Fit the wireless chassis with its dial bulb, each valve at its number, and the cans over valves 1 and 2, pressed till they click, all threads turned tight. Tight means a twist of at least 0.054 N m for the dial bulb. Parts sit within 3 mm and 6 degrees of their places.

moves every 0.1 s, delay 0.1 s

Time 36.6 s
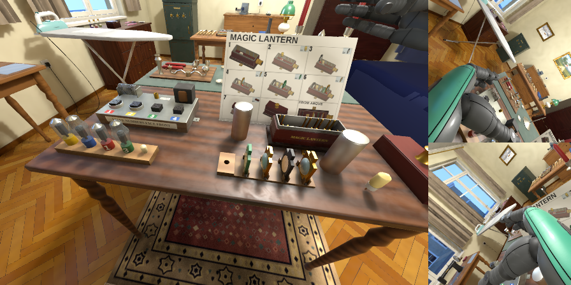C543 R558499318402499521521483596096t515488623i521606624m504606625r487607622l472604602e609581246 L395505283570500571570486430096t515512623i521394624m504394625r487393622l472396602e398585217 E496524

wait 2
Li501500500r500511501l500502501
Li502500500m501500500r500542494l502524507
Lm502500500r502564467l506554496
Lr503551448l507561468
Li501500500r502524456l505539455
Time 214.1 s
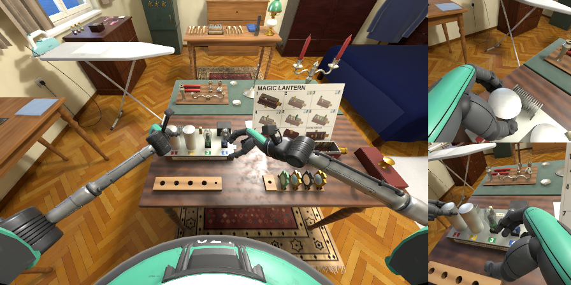C551 R522609332426567503504500600052t515513624i524580625m506580625r490540566l479539560e619576251 L457627365531574559588501452047t518491624i524429625m507428624r490457556l478458551e412591262 E500550

L500501502t498488499i499506499m500505499
L500500502t499489499
L500499502t499490500l500501500
L500499502i499505499m499504499r500501501l500501501
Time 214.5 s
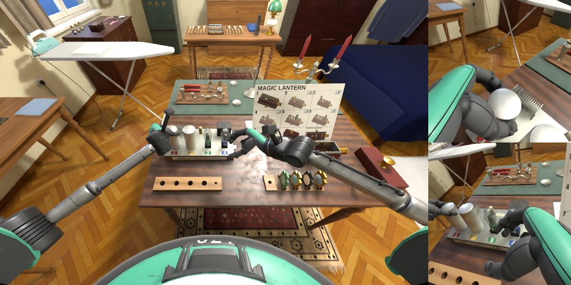C551 R522609331426567503504500600052t515513624i524580625m506580625r490540566l479539560e619576251 L457627365531575559588501453048t517492624i524429626m507428625r490457556l478458551e412591262 E500550

Lt500491500r500501502
Ll501501502
Lr500501502
Lt500493500i500503500m500503500
L500499501t500498500i500501500m500501500r500500499l500500499e490495493
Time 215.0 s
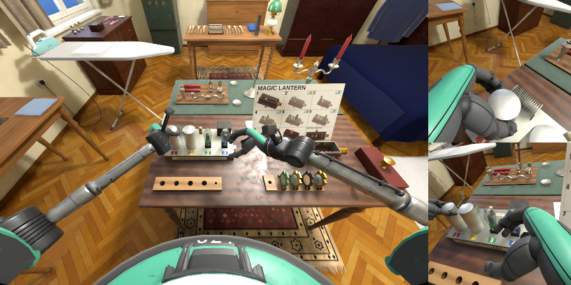C551 R522609331426567503504500600052t515513624i524580625m506580625r490540566l479539560e619576251 L457627365531575559588501453049t517492625i524429626m506428625r490458559l479460553e412591262 E500550

Lt500501500i500499500m500499500e490495493
L500498501t500501500
L500498501t500502500i500498500m500498500l500499500
L500497502t500503500i500498500m500498500
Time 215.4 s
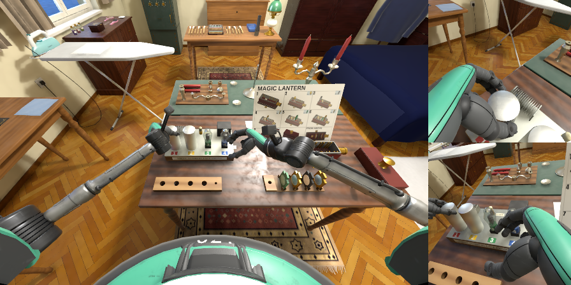C551 R522609332426567503504500600052t515513624i524580625m506580625r490540566l479539560e619576251 L457625365531574559588501453052t516493625i524427626m506426625r490458557l478459552e411590263 E500550

L500495502t500505500i500493500m500493500r500500501l500500501
L500490500500500501500t500509500i500483499m500485500r500501504l500501504
L500484496501500502500t499513499i500479499m500481499l500501503
L503477483503502506500t499513498i500481499m501482499l500500503
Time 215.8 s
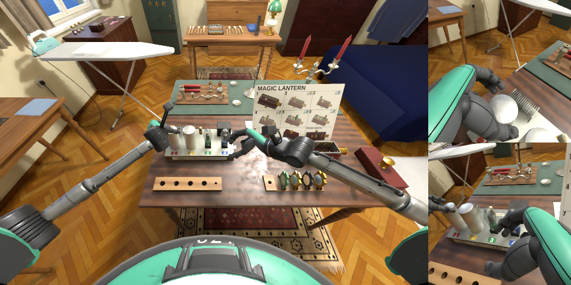C551 R522609331426567503504500600052t515513624i524580625m506580625r490540566l479539560e619576251 L457621364531574559588502452071t516501625i524415626m506415626r490459560l478460554e410589263 E500550

L507473468505505511500t499507499m501489500r500500502e476490481
L510473455506507514500t500501500r500500502l500500502e473488477
L511475448507507517500t500497501e475488475
L512476446508507518500t500495501r500500502e479489475
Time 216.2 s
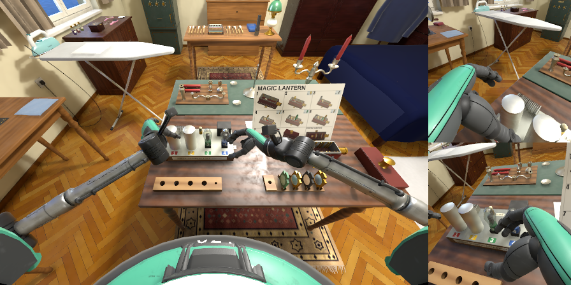C551 R522609331426567503504500600052t515513624i524580625m506580625r490540566l479539560e619576251 L460609349523574563582520447094t515510624i524401625m507400625r490459563l478460557e404586258 E500550

L512477448508507517500r500500502l501500501e482490477
L510482455506506514500e485492481
L508486465505505511500r500500502
L504493481503503506500r500501501l500501501
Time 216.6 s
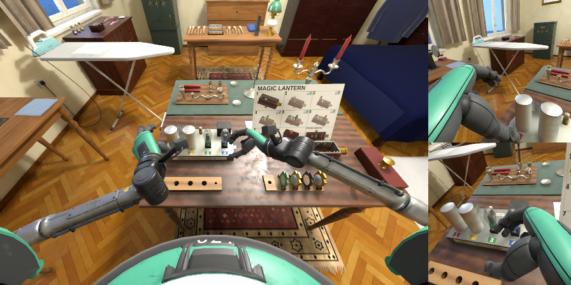C551 R522609332426567503504500600052t515513624i524580625m506580625r490540566l479539560e619576251 L464599328512571569569544443090t515505625i524400625m507400625r490459565l479460558e398583252 E500550

Lr500501501
hold
Ll501500501
L501502502
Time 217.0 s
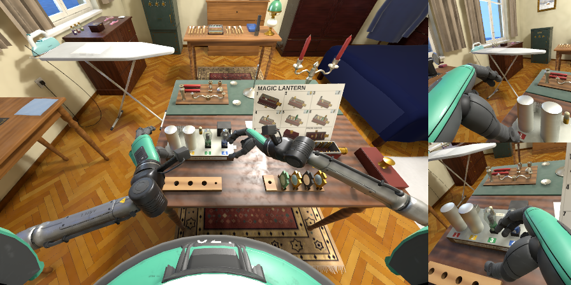C551 R522609331426567503504500600052t515513624i524580625m506580625r490540566l479539560e619576251 L464597324511570570567547443090t515505625i524400625m507400625r490460566l478461559e397583250 E500550

L501501501500500501500
hold
L500502502
hold
hold
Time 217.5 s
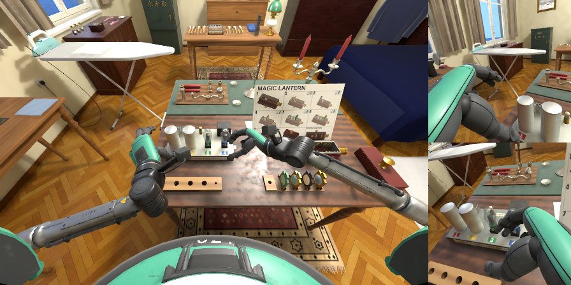C551 R522609332426567503504500600052t515513624i524580625m506580625r490540566l479539560e619576251 L465597324511570570567548443090t515505625i524400625m507400625r490460566l479461560e397583250 E500550

hold
hold
hold
hold
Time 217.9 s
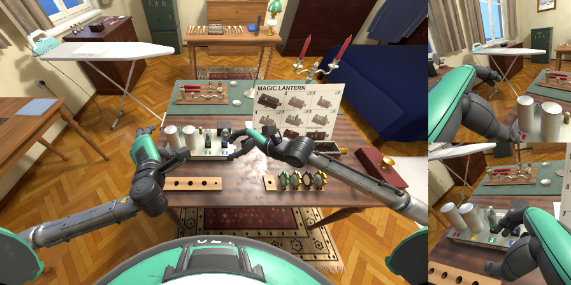C551 R522609331426567503504500600052t515513624i524580625m506580625r490540566l479539560e619576251 L465597324511570570567548443090t515505625i524400625m507400625r490460566l479461560e397583250 E500550

hold
hold
hold
hold
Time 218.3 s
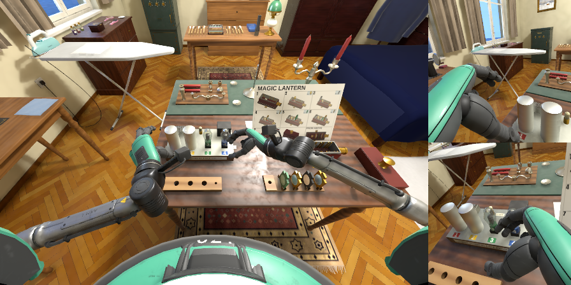C551 R522609331426567503504500600052t515513624i524580625m506580625r490540566l479539560e619576251 L465597324511570570567548443090t515505625i524400625m507400625r490460566l479461560e397583250 E500550

done
